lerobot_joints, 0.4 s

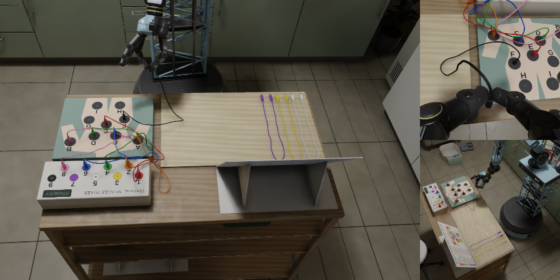R joints 20 35 -1 139 -2 -31 84, 601 -206 1004, 56 -21 -80, -25 -96 7, 1, tips 0 -13 176, 30 95 176, 0 11 178, -30 95 176. Torso joints 654. Base. Camera 1691 -246 1970, -58 16 -80, 19 98 6
{"j1.pos": 20.3, "j2.pos": 34.9, "j3.pos": -0.8, "j4.pos": 139.0, "j5.pos": -1.6, "j6.pos": -30.8, "j7.pos": 84.1, "grip.pos": 1, "thumb_x.pos": 0.0, "thumb_y.pos": -13.5, "thumb_z.pos": 175.8, "index_x.pos": 30.3, "index_y.pos": 95.2, "index_z.pos": 176.4, "middle_x.pos": 0.0, "middle_y.pos": 11.1, "middle_z.pos": 178.2, "ring_x.pos": -30.3, "ring_y.pos": 94.5, "ring_z.pos": 176.2, "t1.pos": 654.5, "forward.pos": 0.0, "left.pos": 0.0, "turn_left.pos": 0.0}

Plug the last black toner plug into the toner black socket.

{"j1.pos": 25.3, "j2.pos": 36.6, "j3.pos": 0.1, "j4.pos": 129.0, "j5.pos": -7.1, "j6.pos": -24.5, "j7.pos": 87.3, "grip.pos": 0, "thumb_x.pos": 0.0, "thumb_y.pos": -6.1, "thumb_z.pos": 172.8, "index_x.pos": 30.3, "index_y.pos": 95.0, "index_z.pos": 176.5, "middle_x.pos": 0.0, "middle_y.pos": -0.3, "middle_z.pos": 173.7, "ring_x.pos": -30.3, "ring_y.pos": 94.1, "ring_z.pos": 176.4, "t1.pos": 654.5, "forward.pos": 0.0, "left.pos": 0.0, "turn_left.pos": 0.0}
